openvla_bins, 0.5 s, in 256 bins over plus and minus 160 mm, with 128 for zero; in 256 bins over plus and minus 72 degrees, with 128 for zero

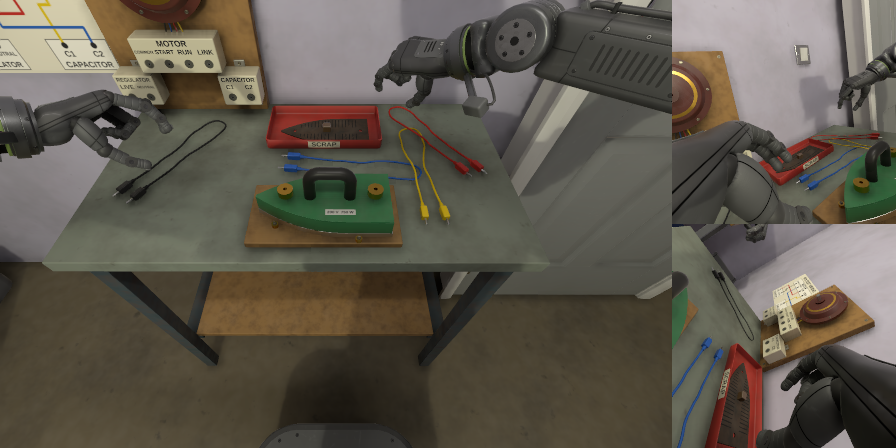R 99 -216 522, -16 19 97, -89 -45 -6, 29, tips 13 11 104, 13 68 105, 5 37 63, -9 34 56, -18 33 50. L -250 -109 428, 66 39 64, -31 92 -24, 45, tips 13 -10 104, 20 -68 105, 5 -68 105, -8 -34 55, -18 -32 50. Base. Head 0 52. Camera 453, 0 -61 -79

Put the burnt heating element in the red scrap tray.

131 129 123 127 127 130 92 128 128 128 128 128 128 128 128 128 128 128 128 128 128 128 128 128 128 128 128 128 143 128 128 128 128 128 128 128 128 128 128 128 128 128 128 128 128 128 128 128 128
